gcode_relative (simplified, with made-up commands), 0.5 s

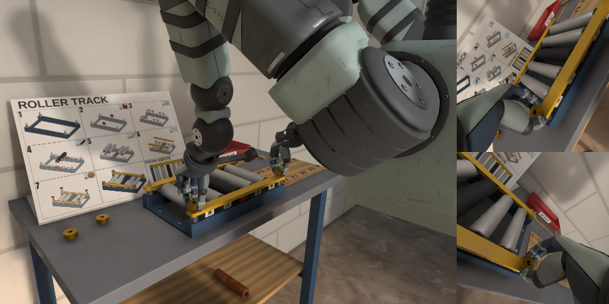R 414 -161 76, -1 0 -100, 93 -37 -1, 18, tips 13 24 104, 20 56 105, 4 54 104, -8 36 47. L 417 139 74, -1 1 -100, -97 23 1, 18, tips 14 -25 104, 21 -54 105, 5 -57 106, -8 -36 47. Base. Camera -49 521 375, 67 -69 -29, -71 -70 2

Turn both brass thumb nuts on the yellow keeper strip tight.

T1 G91 G1 X1.1 Y-0.1 Z0.3 A-0.3 B-0.3 C-50.1 S3.0
T1 M100 (thumb) -0.9 -3.5 2.6
T1 M100 (index) 0.1 2.2 0.7
T1 M100 (middle) 0.3 2.1 1.6
T2 G91 G1 X-0.3 Y-0.7 Z0.7 A-0.7 B-0.5 C-50.2 S2.7
T2 M100 (middle) 0.5 1.0 -0.9
